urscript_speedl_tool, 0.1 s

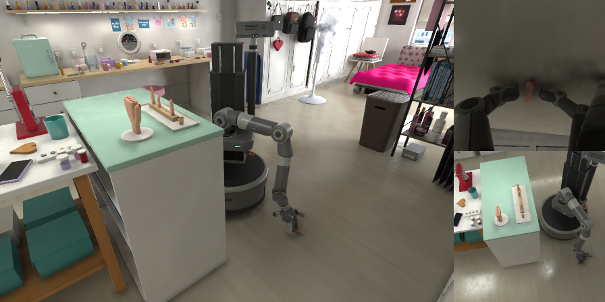R 422 1226 1170, 42 89 -20, 42 0 91, 34, tips 0 -30 158, 30 127 155, 0 27 160, -30 125 157. Camera 1238, -1 48 88, 100 2 0

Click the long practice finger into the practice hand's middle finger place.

speedl(in_tool([0.009, -0.005, 0.003, -0.03, 0.00, 0.01]), a=5)
rq_move(206)
set_thumb([0.000, 0.035, 0.005])
set_index([0.000, 0.000, 0.000])
set_middle([0.000, -0.045, 0.005])
set_ring([0.000, 0.000, 0.000])
